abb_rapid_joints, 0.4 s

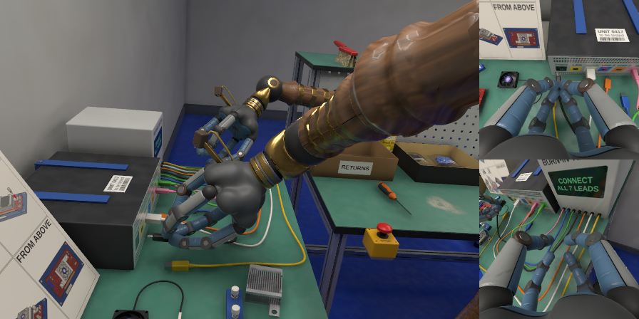R joints 98 43 -90 101 85 -57 109, 672 -433 60, 63 54 -56, -18 -59 -78, 36, tips 0 -28 179, 28 0 179, 0 27 179, -27 0 179. L joints 13 87 -122 103 -155 70 68, 755 -66 71, 75 -6 -65, 40 -74 53, 7, tips 0 13 179, 13 0 179, 0 -13 179, -13 1 179. Torso joints 343. Camera 745 492 454, -15 -91 -39, -99 13 8
T_ROB_R: MoveAbsJ [97.9,43.2,-89.8,100.5,84.7,-57.4,109.2], vmax, fine, tool0;
T_ROB_R: g_MoveTo 35.8;
T_ROB_R: Set_thumb [0.0,-27.9,179.1];
T_ROB_R: Set_index [27.5,0.0,179.0];
T_ROB_R: Set_middle [0.0,27.5,179.0];
T_ROB_R: Set_ring [-27.5,0.0,178.9];
T_ROB_L: MoveAbsJ [13.2,86.7,-121.9,102.9,-155.3,70.2,68.3], vmax, fine, tool0;
T_ROB_L: g_MoveTo 6.6;
T_ROB_L: Set_thumb [0.0,13.5,179.2];
T_ROB_L: Set_index [13.3,0.0,179.0];
T_ROB_L: Set_middle [0.0,-12.8,179.2];
T_ROB_L: Set_ring [-13.4,0.5,179.2];
Set_torso [342.8];

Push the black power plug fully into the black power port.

T_ROB_R: Set_thumb [0.0,-27.8,179.1];
T_ROB_R: Set_index [27.9,0.0,179.1];
T_ROB_R: Set_middle [0.0,27.9,179.1];
T_ROB_R: Set_ring [-27.8,0.0,179.1];
T_ROB_L: MoveAbsJ [13.2,87.4,-121.3,99.0,-148.9,62.9,61.9], vmax, fine, tool0;
T_ROB_L: g_MoveTo 0.0;
T_ROB_L: Set_thumb [0.0,13.1,179.0];
T_ROB_L: Set_index [12.9,-0.1,178.8];
T_ROB_L: Set_middle [-3.0,-7.7,175.2];
T_ROB_L: Set_ring [-7.3,-4.5,175.2];
